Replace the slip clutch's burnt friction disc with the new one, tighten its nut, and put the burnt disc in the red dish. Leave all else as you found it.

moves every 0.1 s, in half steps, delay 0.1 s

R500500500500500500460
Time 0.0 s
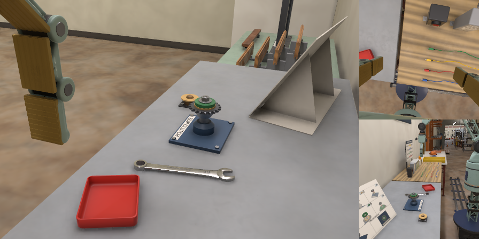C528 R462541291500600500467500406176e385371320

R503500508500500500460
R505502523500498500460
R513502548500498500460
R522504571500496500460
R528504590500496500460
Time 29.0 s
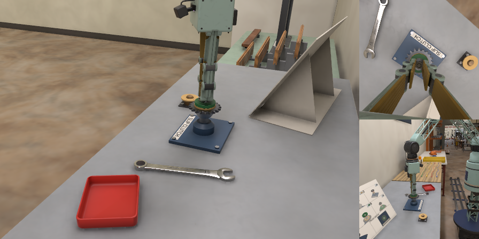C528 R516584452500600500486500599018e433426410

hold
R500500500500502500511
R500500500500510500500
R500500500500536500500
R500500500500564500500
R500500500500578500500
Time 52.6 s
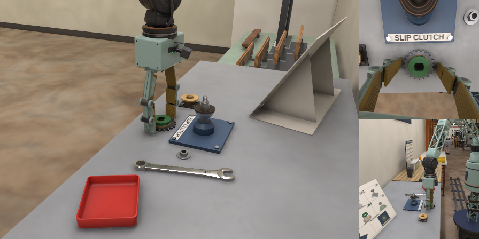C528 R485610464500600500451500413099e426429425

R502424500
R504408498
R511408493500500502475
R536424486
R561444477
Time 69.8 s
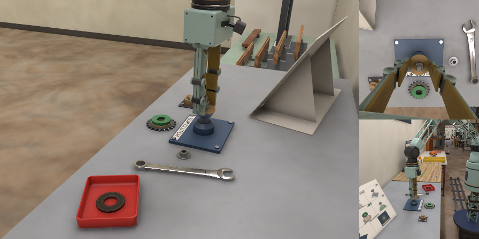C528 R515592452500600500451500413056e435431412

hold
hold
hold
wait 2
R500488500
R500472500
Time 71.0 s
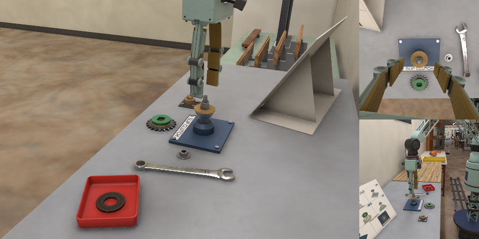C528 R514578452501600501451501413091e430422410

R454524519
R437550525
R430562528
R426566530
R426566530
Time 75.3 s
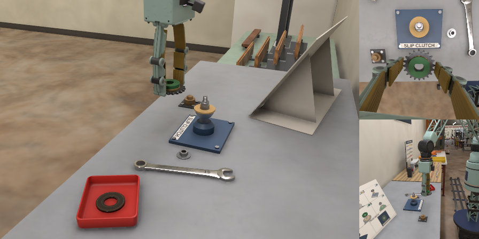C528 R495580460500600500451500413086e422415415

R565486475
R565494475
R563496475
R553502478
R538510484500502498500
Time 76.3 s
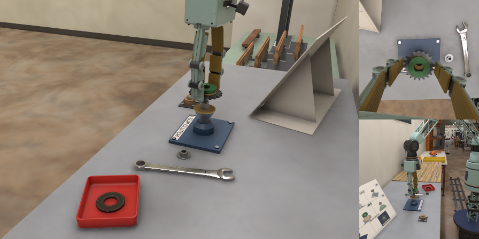C528 R516581452499600500450500413086e432425410

hold
hold
hold
R500500500
R502504498
R502506498
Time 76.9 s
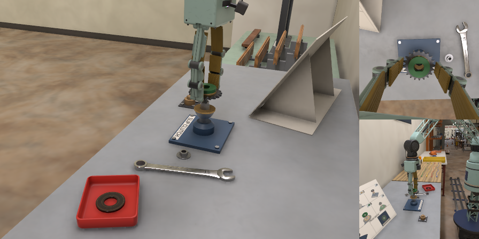C528 R515581452500600500450500413086e432425410

R500508500
R500508500500500498500
R500508500
R498506500
R500506500
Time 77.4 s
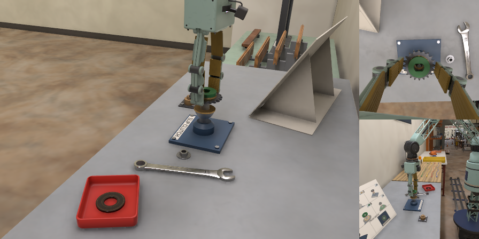C528 R516584452500600500450500413086e433426410

R500508500
R500508500
R500508500
R500508500
R500510500
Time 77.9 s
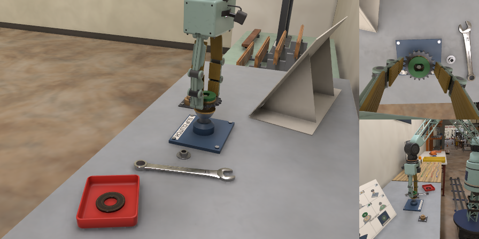C528 R516587452500600500450500413086e433427411

R500508500
R500508500
R500508500
R500508500
R500508500
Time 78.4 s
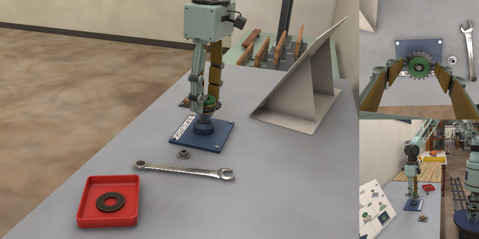C528 R516590452500600500450500413086e434429411

R500506500
R500506500
R500498500
hold
hold
hold
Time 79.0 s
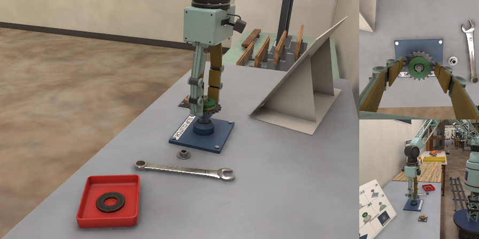C528 R516591452500600500450500413086e435430411

hold
hold
R500500500500500500513
hold
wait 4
R500486500
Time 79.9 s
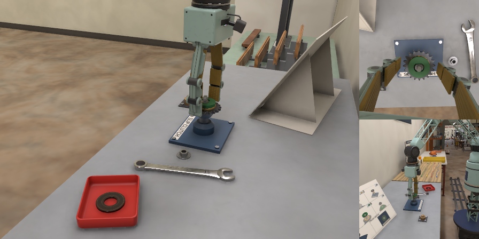C528 R516591452500600500450500413099e435430411

R500470500
R500442500
R498422498500498500500
R495412491500488502500
R492420483500474502460
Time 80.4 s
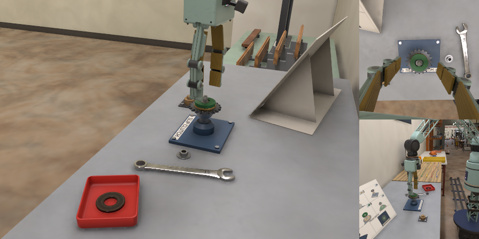C528 R515578451501600500451501413099e431423410

R489452475500454502460
R480482463498438502460
R479512457498428502460
R479530457498424502460
R477542455500424502500
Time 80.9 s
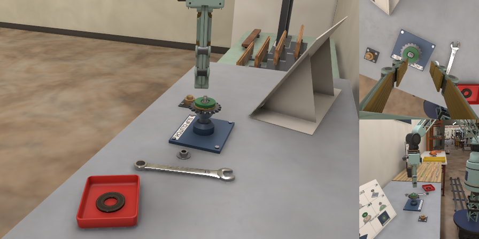C528 R511571443501600500501500400055e426414404

R477548455500424502500
R477550453498424500500
R477552455498424500500
R477558455498424500500
R479568455500426500500
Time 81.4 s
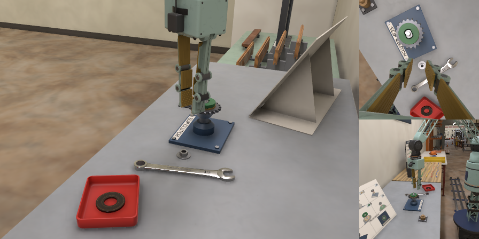C528 R505586430500600500571500430037e430415399

R482582464500438500500
R485584472498454500500
R492568485498474500500
R495544493
R500518498
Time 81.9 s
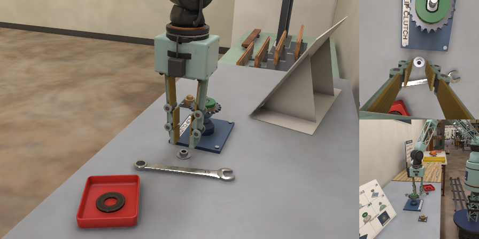C528 R502603423500600500592500460037e436423398

R500506500500500500500
R500500500
hold
R500502500
R500510500
R500520500500502500500
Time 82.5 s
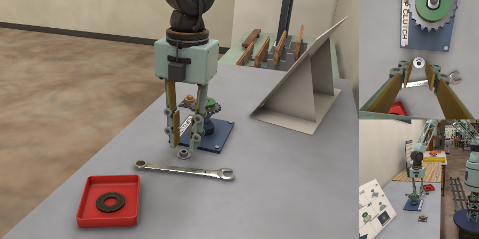C528 R502605423500600500592500460037e437425398

R500524500
R500520500
R500512500
hold
hold
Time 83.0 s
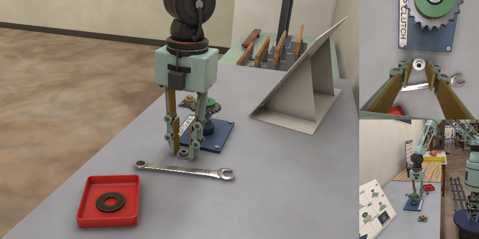C528 R502610423500600500591500459037e439428399

R498498500500500500473
R500500500
hold
hold
hold
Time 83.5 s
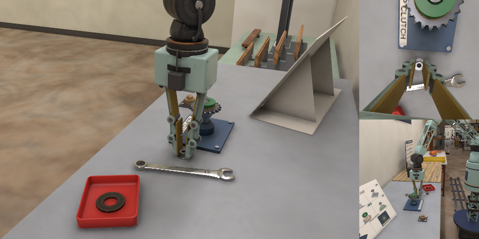C528 R502610423500600500591500459018e439428399

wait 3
R500490500
R500476500
R500454502500498500500
R502434504500494500500
R505418513498476500500
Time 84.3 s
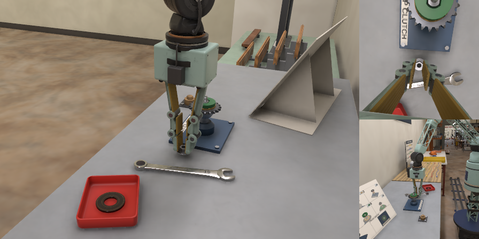C528 R502605423500600500591500459018e437424398

R510414521498454502500
R515428530498438502500
R518448532500430502500
R518464536500426502500
R518472536500426502500
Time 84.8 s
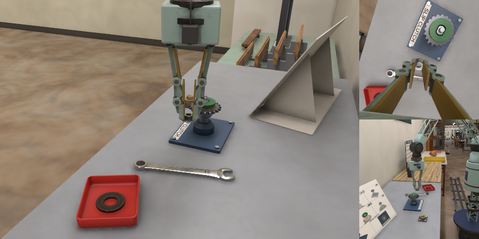C528 R504586429500600500600500501018e430415398

R516478536500426500500
R518484534502426498500
R516486534502426498500
R516488534502428500500
R516490534500428500500
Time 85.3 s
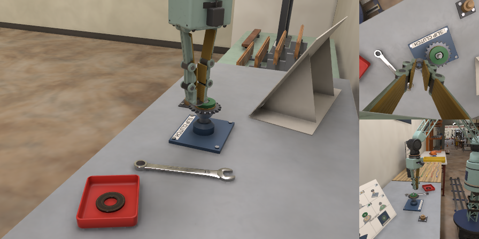C528 R509580438500600500576500565018e429416403

R518492534500428500500
R518490534500426498500
R518492534502428498500
R514496532502434500500
R513504528502444500500
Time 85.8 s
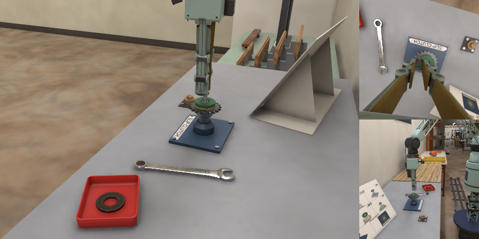C528 R513577448500600499518501598018e430420407

R508512517502462498500
R505516509502480498500
R502512502500492498500
hold
hold
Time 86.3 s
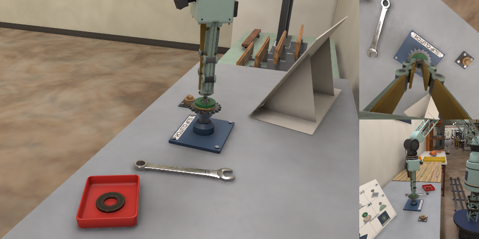C528 R515580452500600500487500599018e431424410

hold
R500502500
R500506500
R500508500
R500510500
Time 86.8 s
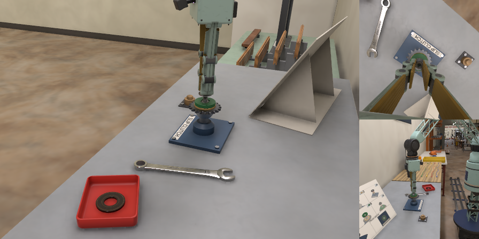C528 R515580452500600500487500599018e431424410

R500510500
R502512500
R500512500
R500510500
R500508500
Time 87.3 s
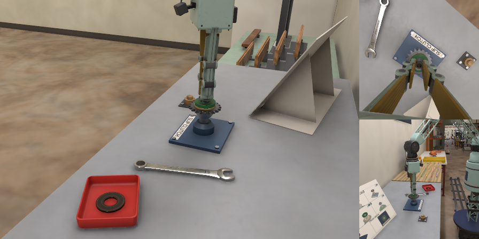C528 R516583452500600499487500599018e432426411

hold
R500500500
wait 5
R500500500500506500500
R500502500502532500500
R500502500502562500500
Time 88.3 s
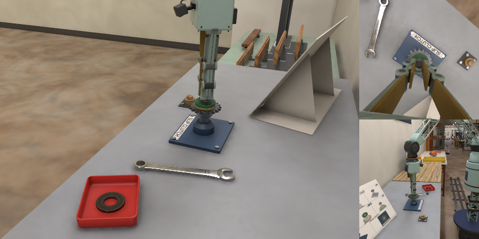C528 R516583452500600500489500599018e432426411

R500502500500578500500
R500502500500582500500
R500502500500582500500
R500502500500582500500
R500502502500580500500
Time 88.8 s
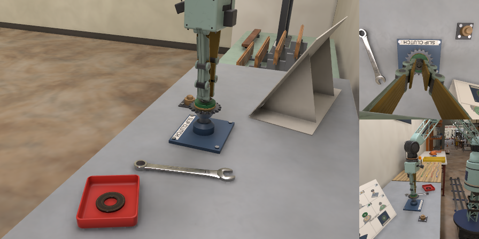C528 R515584452500600500553500585018e432426410

R500502500500580500500
R500502500500582500500
R500502500500582500500
R500502500502580500500
R500502500502580500500
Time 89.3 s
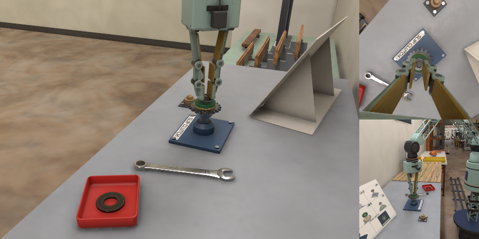C528 R515584452500600500599500517018e432426410

R500502500500580500500
R500502502500580500500
R500502502500580500500
R500502500502582500500
R500502500500582500500
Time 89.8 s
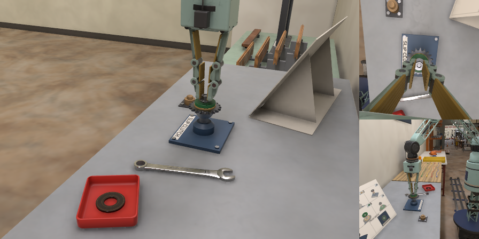C528 R515584452500600500588500452018e432426410

R500502500500580500500
R500502502500580500500
R500502500502580500500
R500502500502582500500
R500502500502582500500
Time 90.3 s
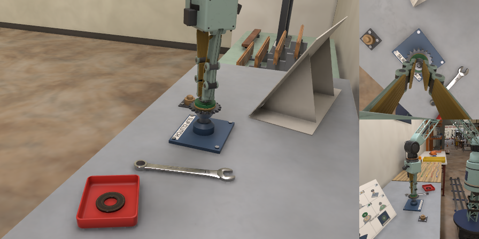C528 R515584452500600500531500405018e432426410

R500502500500580500500
R500502500500580500500
R500502500500582500500
R500502500502582500500
R500502500502580500500
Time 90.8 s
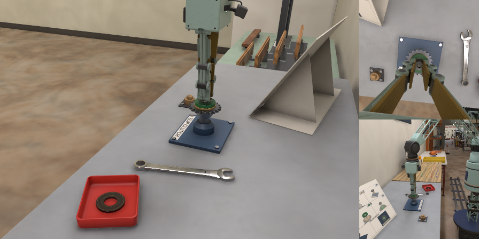C528 R515584452500600500450500413018e432426410

R500502500500580500500
R500502500500580500500
R500502500500582500500
R500502500502580500500
R500502500502580500500
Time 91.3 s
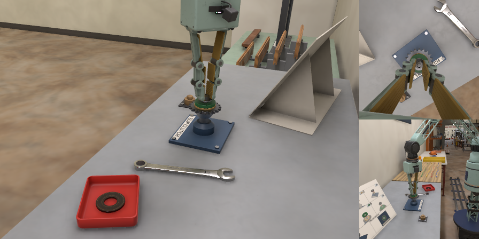C528 R515584452500600500404500471018e432426411

R500502500500580500500
R500502500500582500500
R500502500500582500500
R500502500502578500500
R500502500500570500500
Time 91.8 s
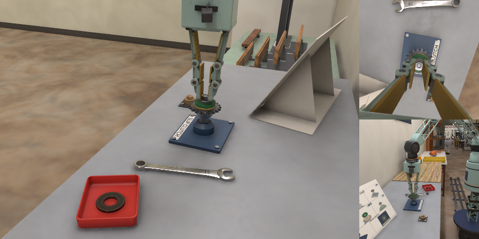C528 R515584452500600500410500544018e433426410

R500502500500552500500
R500502500500526500500
hold
R500502500500500500500
hold
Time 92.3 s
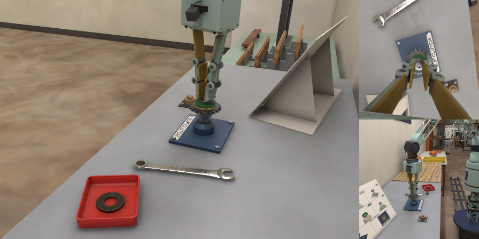C528 R515584452500600500429500570018e433426411

R500502500500498500511
hold
R500502500500484500500
R500502500500454500500
R500500500500428500500
R500498500500418500500
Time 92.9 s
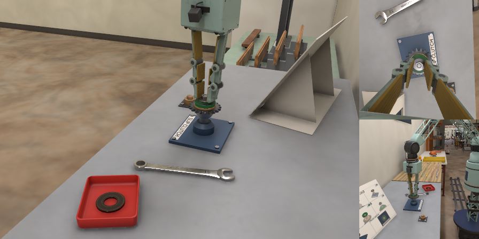C528 R515584452500600500419500559029e433426411

R500498500500418500500
R500500500500420500500
R500500500500420500500
R500500500500420500500
R500500500500420500500
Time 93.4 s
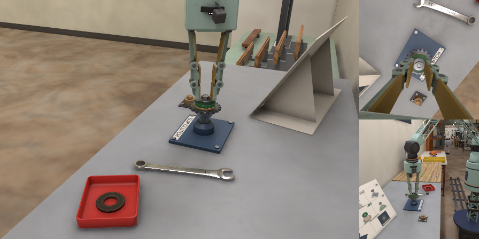C528 R515584452500600500401500487029e432426410

R500500500500420500500
R500500500500418500500
R500500500500420500500
R500500500500420500500
R500500500500420500500
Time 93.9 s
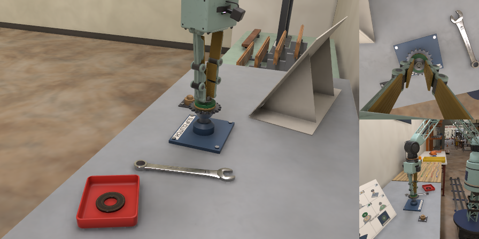C528 R515584452500600500443500418029e433426410

R500500500498420500500
R500500500498420500500
R500500500500420500500
R500500500500420500500
R500500500500420500500
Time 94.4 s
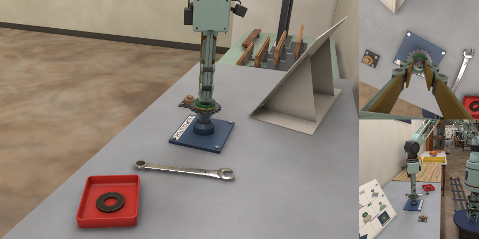C528 R515584452500600500507500400029e433426410

R500500500500420500500
R500500500500420500500
R500500500500420500500
R500500500500420500500
R500500500500420500500
